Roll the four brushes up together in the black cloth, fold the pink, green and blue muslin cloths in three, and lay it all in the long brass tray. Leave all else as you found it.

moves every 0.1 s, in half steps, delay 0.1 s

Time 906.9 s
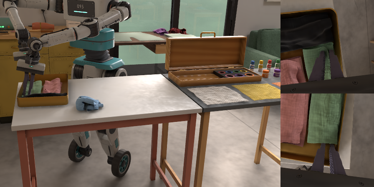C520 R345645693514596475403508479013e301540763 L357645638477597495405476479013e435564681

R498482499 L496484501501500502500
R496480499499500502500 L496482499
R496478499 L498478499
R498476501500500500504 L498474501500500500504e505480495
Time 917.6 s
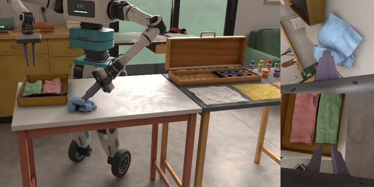C520 R348622694509596474402504479024e301529768 L433640612441550437546585524000e522559686

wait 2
L505494505
L510488508
L512486505
L507488502500502500510
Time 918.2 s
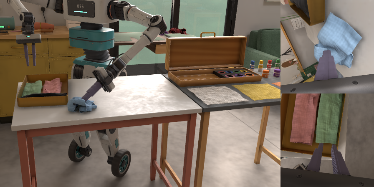C520 R348622694509596474402504479024e301529768 L435639613441550437546585524000e524557687

L501488496493508498509
L497490490486514495516
L498494486484518494500
L498492484482518494516e504518507
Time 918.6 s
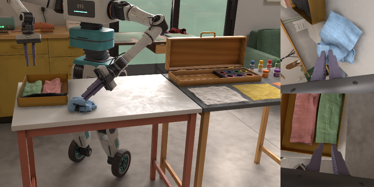C520 R348622694509596474402504479024e301529768 L435636611436546439551585512008e525559689

L498494486482516494500e502518506
L497496490484516496500e502518506
L499500496491510496500
hold
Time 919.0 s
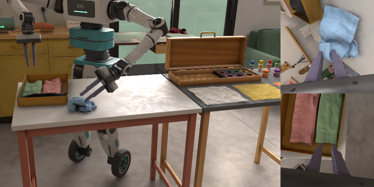C520 R348622694509596474402504479024e301529768 L435636609431543441554584498024e526563690

hold
hold
hold
L500502494
L499504490
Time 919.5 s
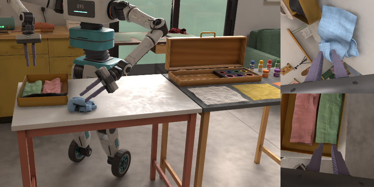C520 R348622694509596474402504479024e301529768 L434636609431542441554584498024e525563690

L495504491
L493502489
L489500489
L485500490
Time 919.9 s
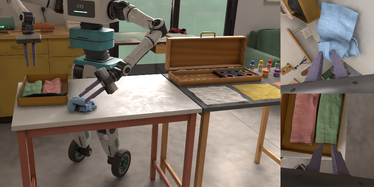C520 R348622694509596474402504479024e301529768 L433636607431542441554584497024e523564688

L482498488
L481498491
L483498498
L487500506
